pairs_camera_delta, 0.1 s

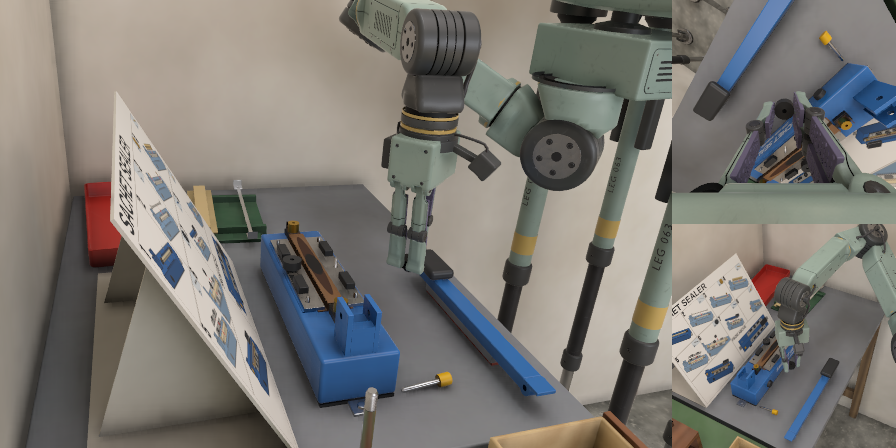R 94 32 746, -7 91 40, -51 31 -80, 23. Base. Camera 1201, 7 -91 -40

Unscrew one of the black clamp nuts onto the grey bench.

position x=+22 y=+14 z=-6 rotation rx=-1.9 ry=+24.2 rz=+10.5 grip=-5
